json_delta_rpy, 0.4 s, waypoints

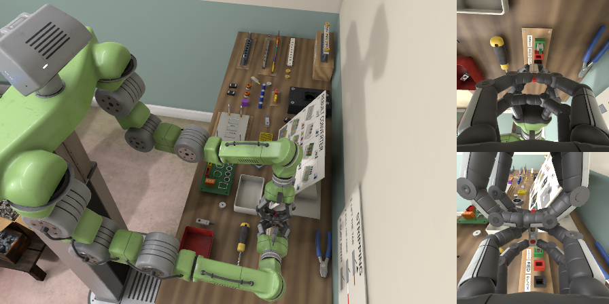R 595 30 955, 2 94 -35, 100 -1 2, 10, tips 18 -12 146, 18 14 146, -18 13 146, -18 -14 145. L 593 30 981, -1 -34 -94, 100 -2 0, 1, tips 18 10 130, 18 -7 130, -18 -15 126, -18 -3 125. Base. Camera 532 -526 1990, -10 62 -78, 99 17 0

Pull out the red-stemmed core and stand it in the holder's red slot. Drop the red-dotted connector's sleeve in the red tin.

{"right": {"position": {"x": 3.4, "y": 5.1, "z": -1.2}, "rotation": {"roll": 0.0, "pitch": 0.0, "yaw": 0.1}, "grip": 0.00, "thumb": {"thumb_x": -0.9, "thumb_y": 23.7, "thumb_z": -12.2}, "index": {"index_x": 1.0, "index_y": -35.1, "index_z": -20.1}, "middle": {"middle_x": 1.0, "middle_y": -34.1, "middle_z": -20.0}, "ring": {"ring_x": 1.0, "ring_y": 32.9, "ring_z": -18.2}}, "left": {"position": {"x": 4.6, "y": 5.4, "z": 0.4}, "rotation": {"roll": 0.1, "pitch": -0.4, "yaw": 0.0}, "grip": 0.00, "thumb": {"thumb_x": 0.0, "thumb_y": -14.3, "thumb_z": -9.6}, "index": {"index_x": 0.0, "index_y": 22.1, "index_z": -16.1}, "middle": {"middle_x": 0.0, "middle_y": 13.6, "middle_z": -6.8}, "ring": {"ring_x": 0.0, "ring_y": -13.5, "ring_z": -10.6}}, "base": {"forward": 0.0, "left": -0.1, "turn_left": 0.0}}
